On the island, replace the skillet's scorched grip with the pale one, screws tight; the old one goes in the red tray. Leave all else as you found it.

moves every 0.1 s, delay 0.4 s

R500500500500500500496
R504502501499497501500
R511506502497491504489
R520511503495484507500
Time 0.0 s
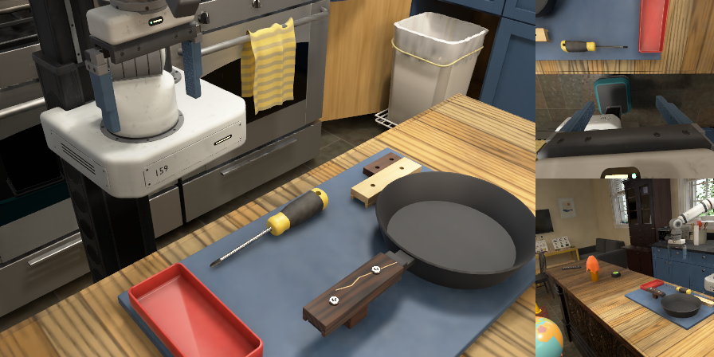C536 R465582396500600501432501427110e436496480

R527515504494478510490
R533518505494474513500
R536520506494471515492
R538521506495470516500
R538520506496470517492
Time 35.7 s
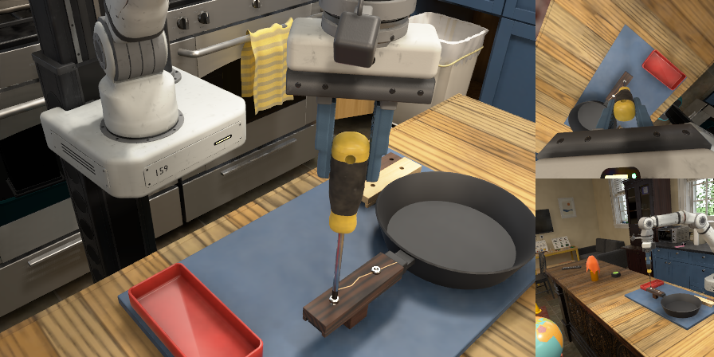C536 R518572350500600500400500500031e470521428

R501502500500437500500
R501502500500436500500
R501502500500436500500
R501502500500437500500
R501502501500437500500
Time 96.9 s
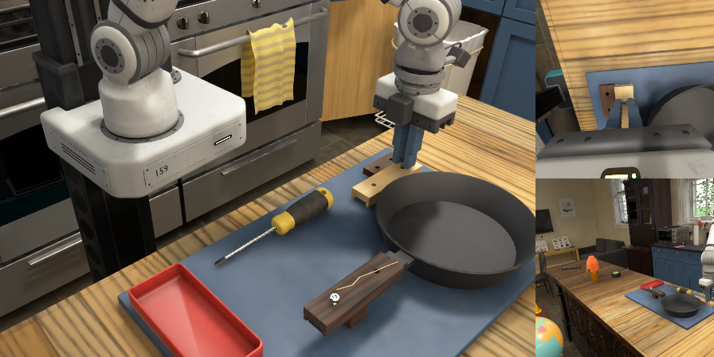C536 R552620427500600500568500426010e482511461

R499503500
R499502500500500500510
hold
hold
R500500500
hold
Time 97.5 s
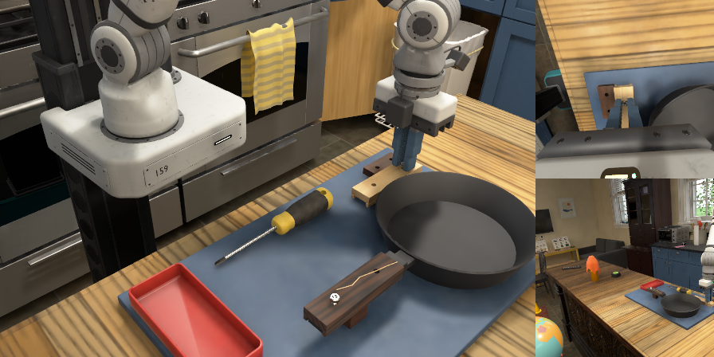C536 R552621426500600500568500426010e483511461

hold
R500494500
R500486500
R499475499
R498469496
R494469487
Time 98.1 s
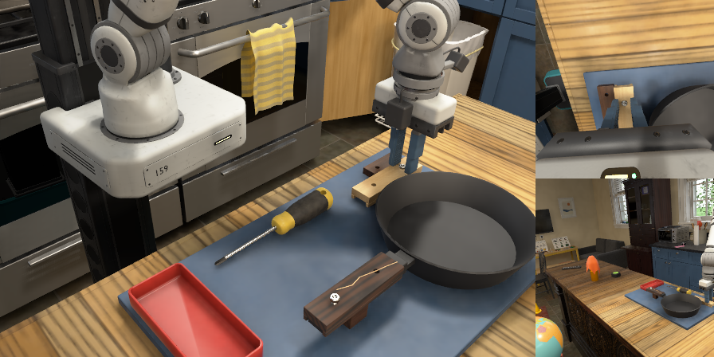C536 R552622426500600500568500426020e483511461

R489474477
R484483464
R479492455
R477498449
R475499446
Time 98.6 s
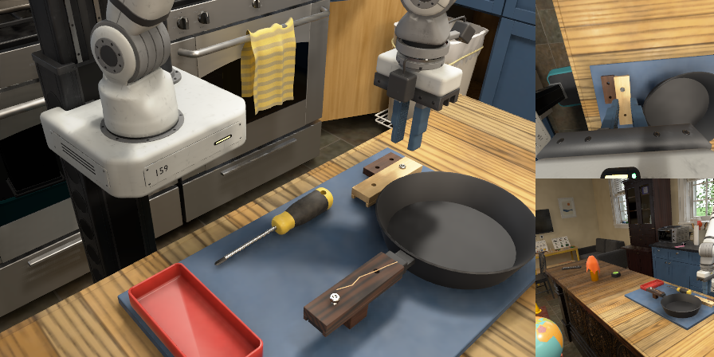C536 R550608423500600500568500426020e478508462

R475499445
R475500446
R475501446
R475501446500500500503
R475500445
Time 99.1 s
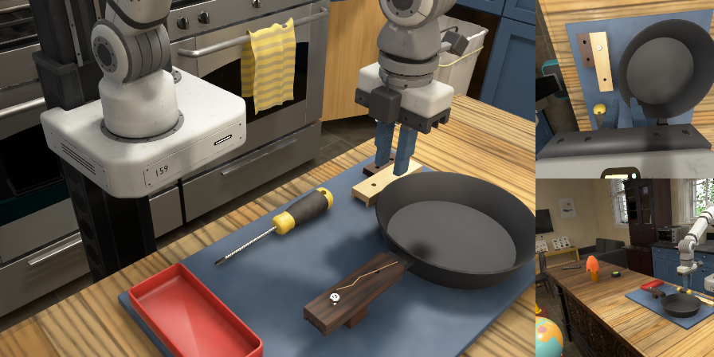C536 R540605398500600500568500426020e474509454

R475500446
R476500449
R478500453
R482500463
R487500473
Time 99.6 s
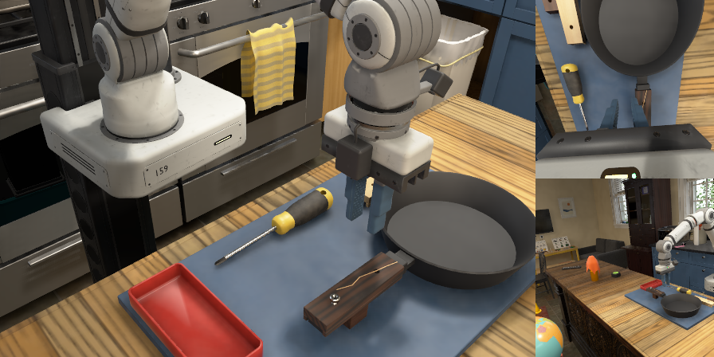C536 R527605370501600501568500426023e472515439

R493500486
R498500495
hold
hold
hold
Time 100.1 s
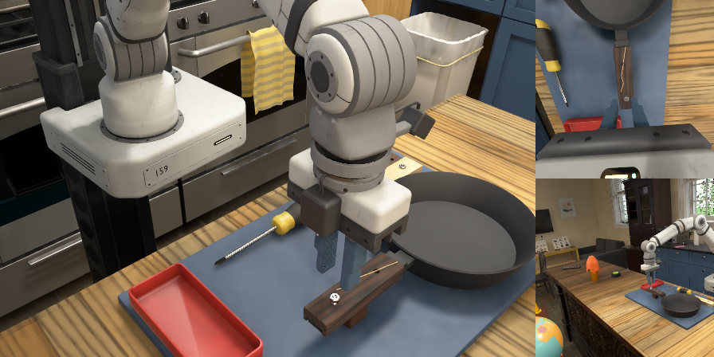C536 R518605350501600501568500427023e471523427

R500504500
R500509500
R500513499
R500514499
R500512500
R500509500
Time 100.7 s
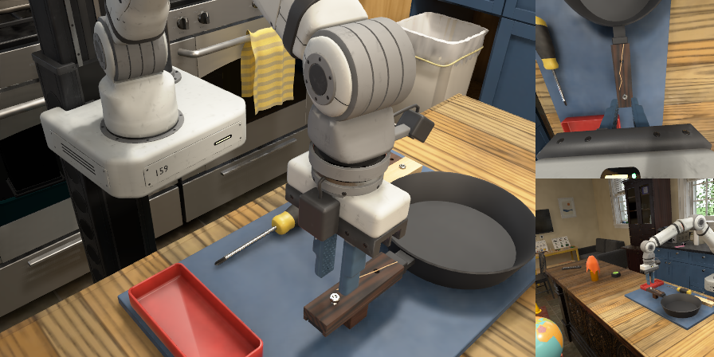C536 R518606349500600500568500426023e471524426

hold
hold
R500500500
R500500500500500500491
hold
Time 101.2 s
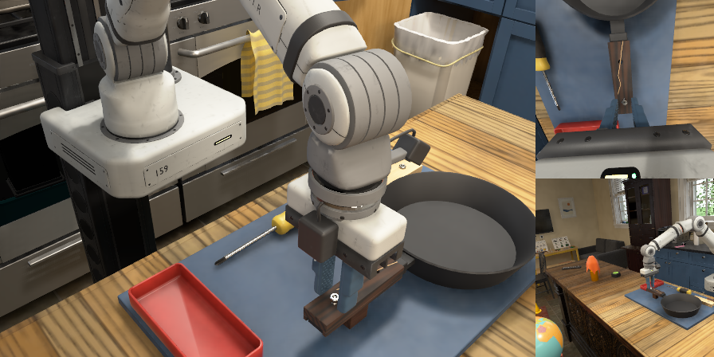C536 R518612349500600500568500426023e472525424

hold
R500500501500500500494
hold
R500500500500500500496
hold
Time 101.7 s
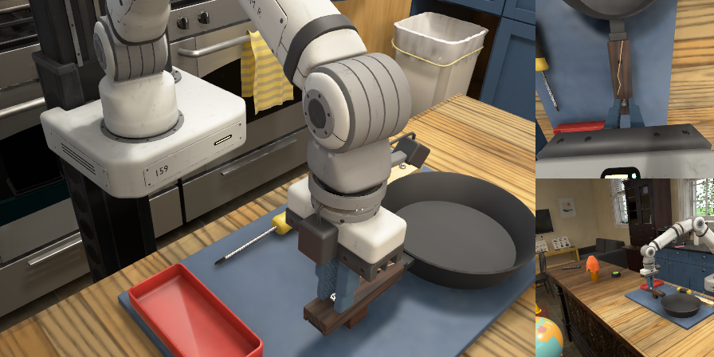C536 R518612349500600500568500426014e472525424

R500500500500500500496
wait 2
R500496500
R500492501
R501487504
R504485511
R508486523
R512489535
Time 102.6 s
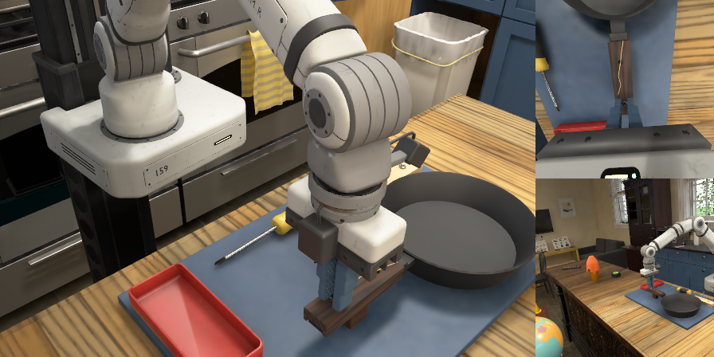C536 R518612349500600500568500426010e472525424

R516493547
R519497555
R521499560
R521500561
R520500561
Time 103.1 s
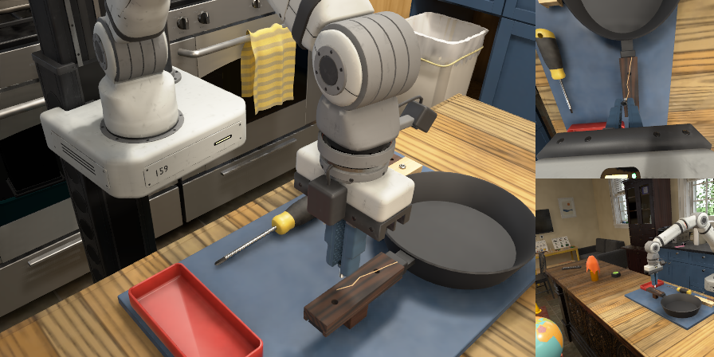C536 R521606358500600500568500426010e471520431

R520501560
R520502558
R519504554
R515509544
R511515532
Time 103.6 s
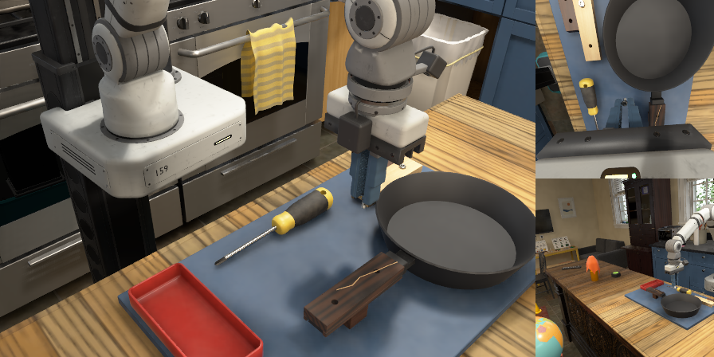C536 R531605388500600500568500426010e471510449

R506517518
R503516508
R501510503
R500504501500501500500
hold
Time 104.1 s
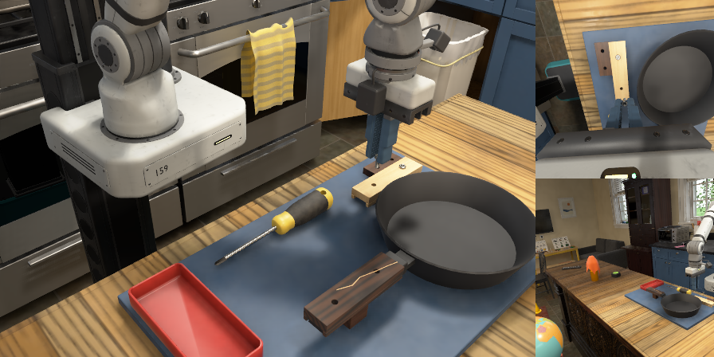C536 R539609413500600500568500426010e472506459

hold
R498501498
R497502497
R497507498
R498510499
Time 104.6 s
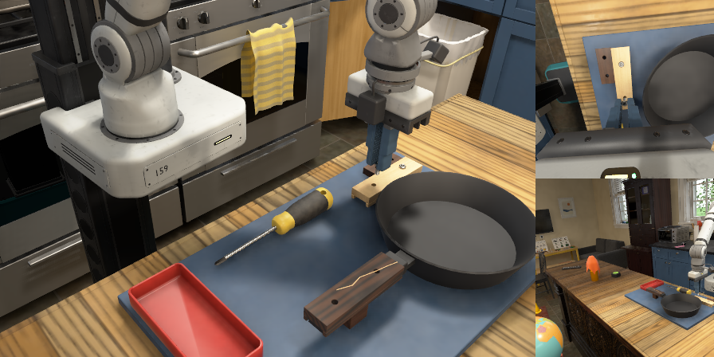C536 R540613415500600500567500426010e473507459

R500510500
R501507501
R502506502
R502505502
R501505501
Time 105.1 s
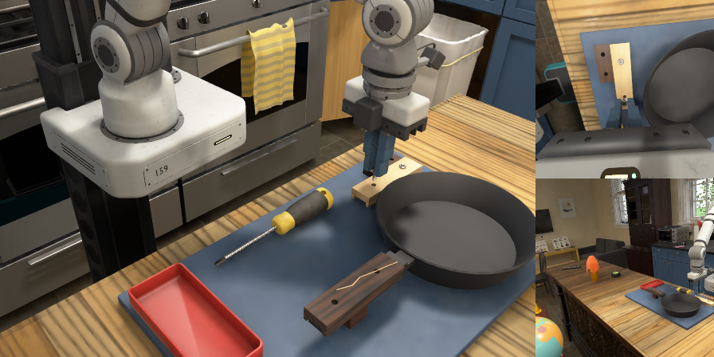C536 R539616414500600500567500426010e474508458

R500504500
R499503500
hold
R500500500
hold
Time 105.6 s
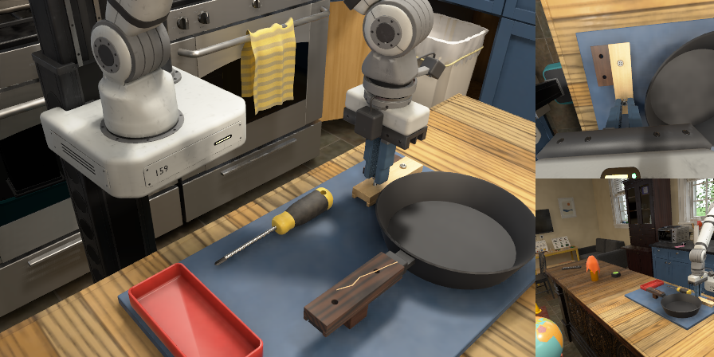C536 R540619415500600500567500426010e476509458

hold
R500501500
R500503500
R499504500
R499503500500500500510
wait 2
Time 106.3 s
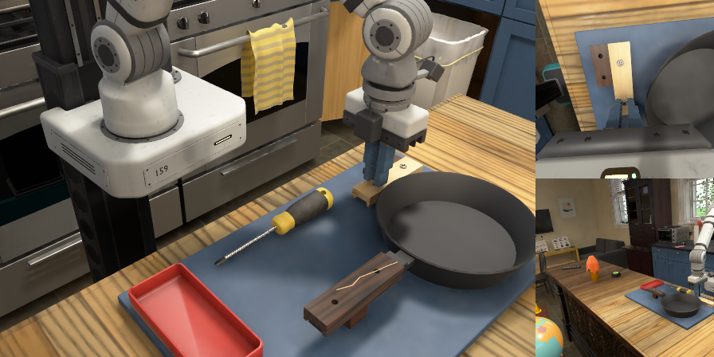C536 R539620415500600500567500426010e476509457

R500500500
hold
hold
R500494500
R500486499
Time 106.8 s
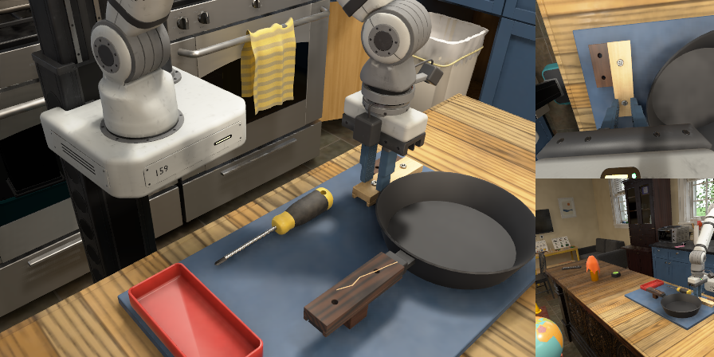C536 R539622415500600500567500426020e476509457

R499477497
R498473493500500500504
R496473482
R492479470500500500510
R489487457
R486495449500500500506
R485499444
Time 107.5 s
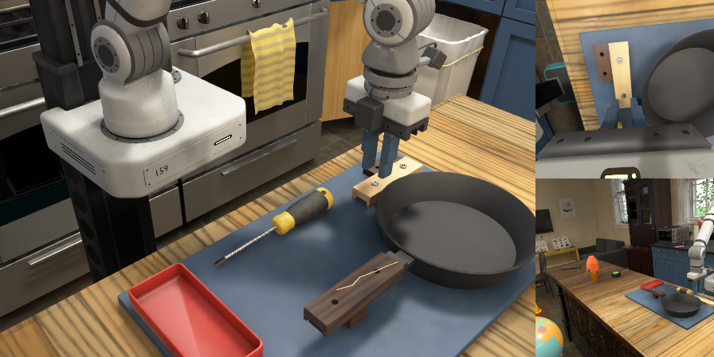C536 R539614413500600500567500426020e473507458

R485500443500499500506
R485500443
R485500443499500500505
R485500446
R486500451499500501503
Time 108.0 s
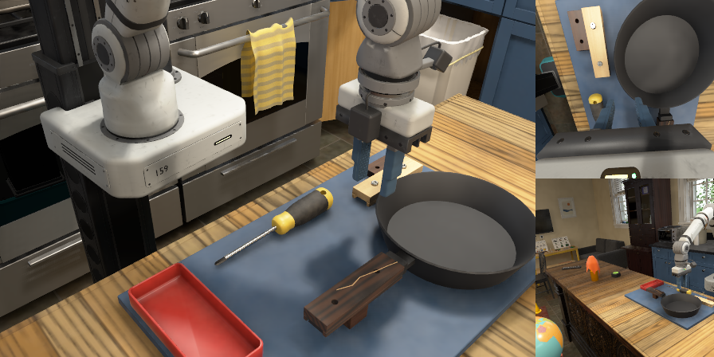C536 R534607391500600501567500426036e472510449

R489500460
R493500471
R496500485
hold
hold
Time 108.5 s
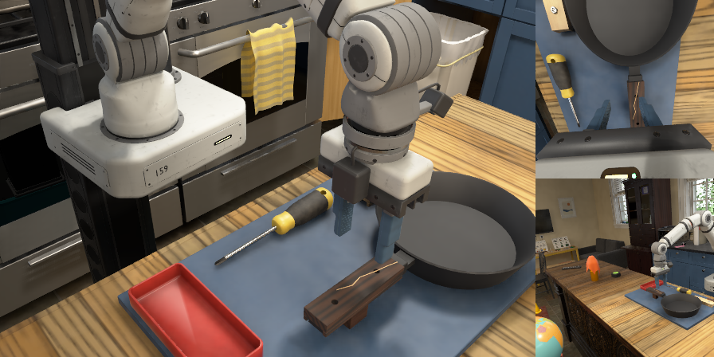C536 R527607363500600501568500426050e474519433

hold
hold
R500504500
R500509500
R500515499
R500516499
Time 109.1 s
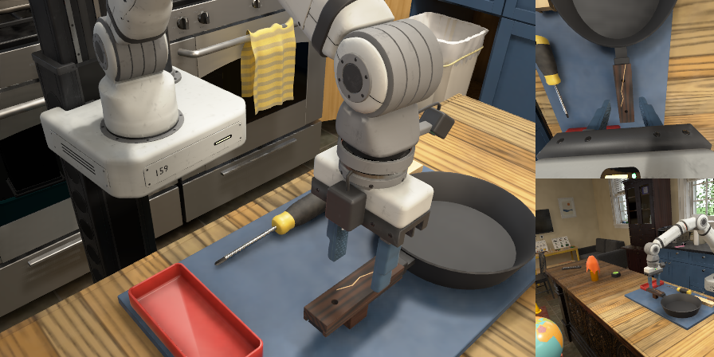C536 R525608355500600500568500426050e474523428

R500515500
R500511500
R500506501
hold
hold
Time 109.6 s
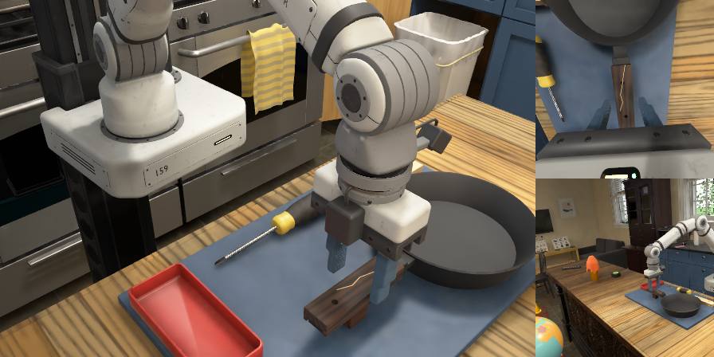C536 R525613355500600500568500426050e475524427

R500499500500500499492
hold
hold
R500500500500500500492
hold
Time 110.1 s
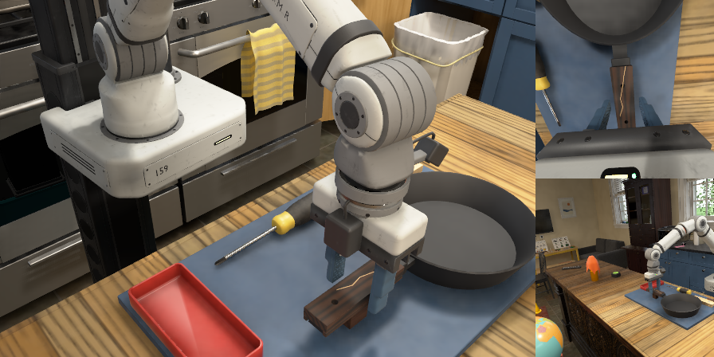C536 R525616355500600500568500426050e475525427

R500500500500500500492
hold
hold
hold
R500499500500500500492
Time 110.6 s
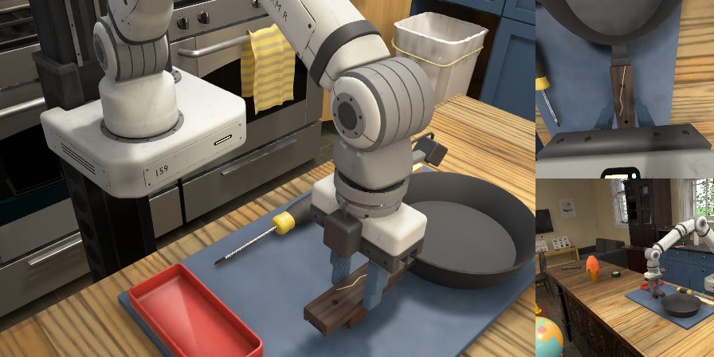C536 R525616355500600500568500426034e475525427

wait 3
R500496500
R499491500500501500500
R497485500500503500500
R493482499500507500500
R485484499500515500500
R476487498500523500500
R467493497500531500500
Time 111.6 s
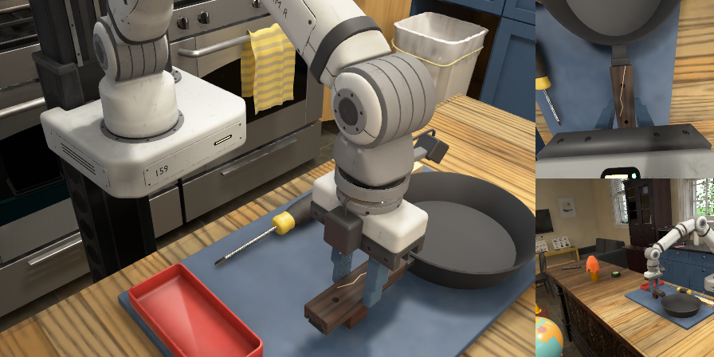C536 R525614355500600500567500426033e475525427

R462497496500537500500
R459500495500540500500
R459500496500541500500
R458500496500541500500
R459501496500541500500
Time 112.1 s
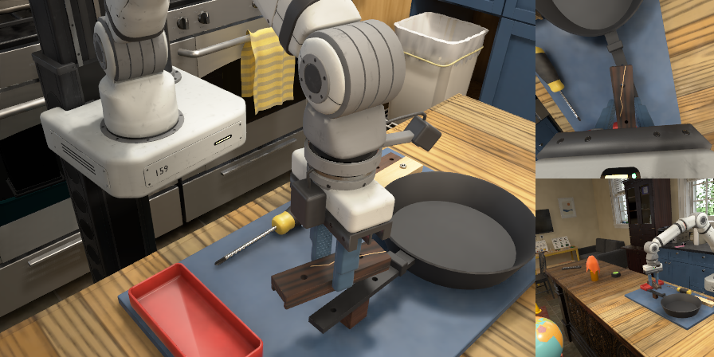C536 R516607354500600500541500409033e469520429

R460502496501540500500
R462503496501537500500
R469508496500531501500
R477512498500523501500
R487515499500514500500
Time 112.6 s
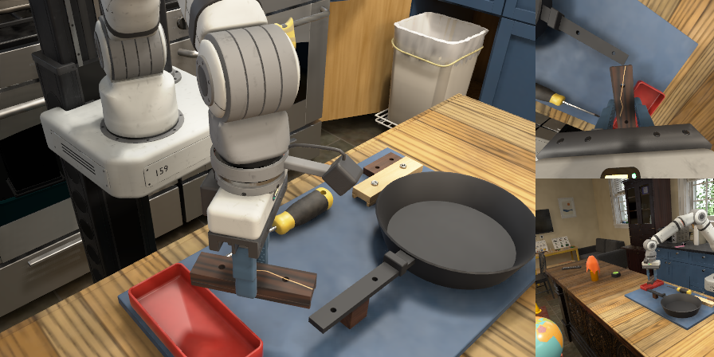C536 R494608351501600500469500405033e459515430

R493514499500506500500
R497509500500502500500
hold
hold
hold
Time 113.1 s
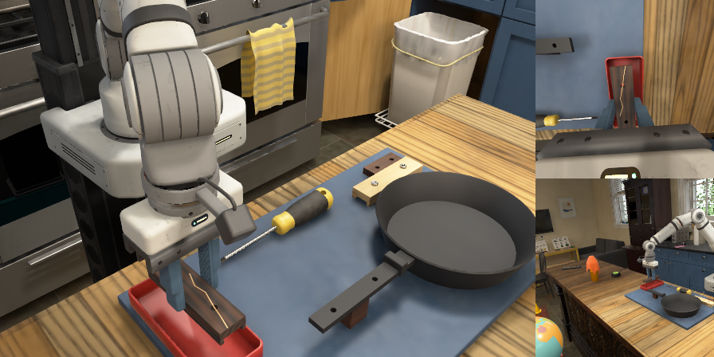C536 R480612349500600500427500431033e453515429

R501505501
R500511501
R500515501
R499516501500501500500
R500514501
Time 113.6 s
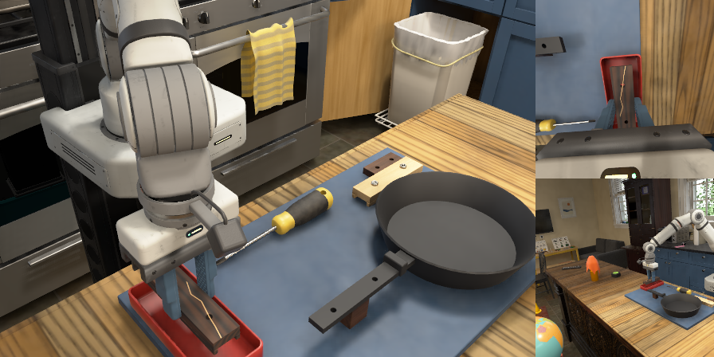C536 R480615349500600500426500432033e453515428

R500509501
R500504500
hold
hold
hold
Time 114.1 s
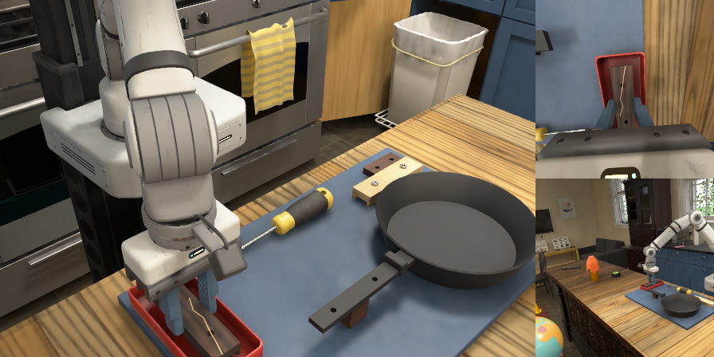C536 R480622350500600500426500433033e454517426

R500500500500500500511
hold
hold
hold
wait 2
R500496501
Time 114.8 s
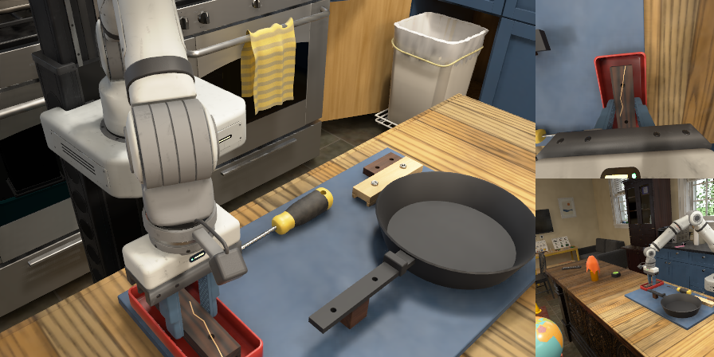C536 R480623349500600500426500433039e454518426

R500490501
R501481501
R502472501500499500500
R506468506500496500500
R513470514500491500500
R523477523500486500500
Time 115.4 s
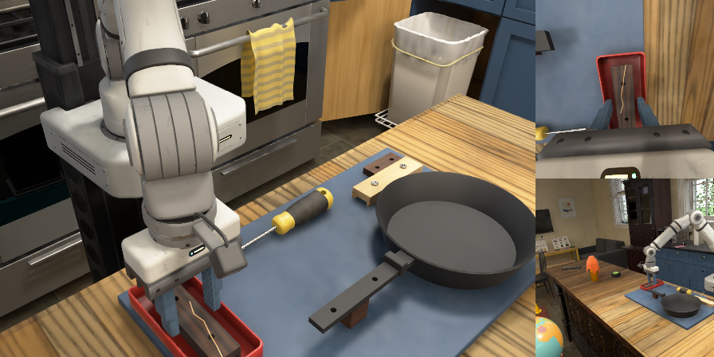C536 R480621350500600500426500433044e454517426

R532487532500480500500
R537495538500477500500
R539499541500475500500
R540500542500475500500
R541501542500475500500
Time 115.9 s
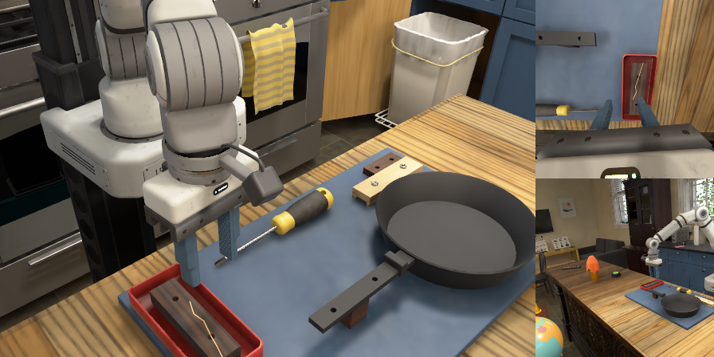C536 R487607357500600500437500423044e454512435

R541500541501474500500
R541500541501474500500
R541501542500475500500
R541501542500475500500
R541500542501474500500
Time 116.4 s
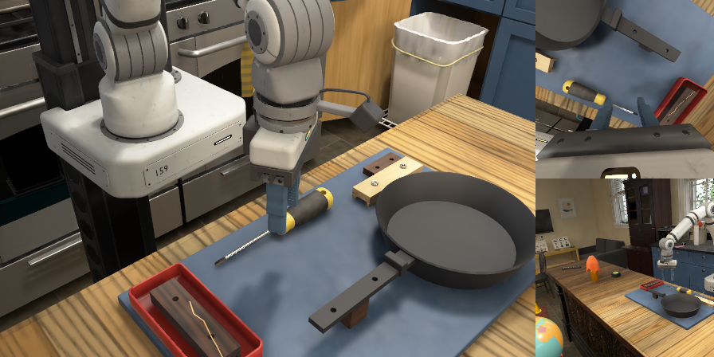C536 R507606379500600499477499403044e459507447

R541500541501474499500
R541501541500475499500
R541501542500475500500
R538503539500477500500
R533507533501479500500
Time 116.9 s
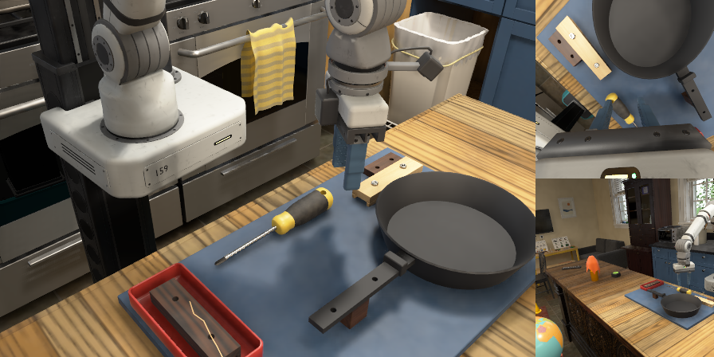C536 R528607401499600500523500403044e466506455

R525510525501484499500
R516512516501490499500
R508511509500495500500
R503505503500498500500
hold
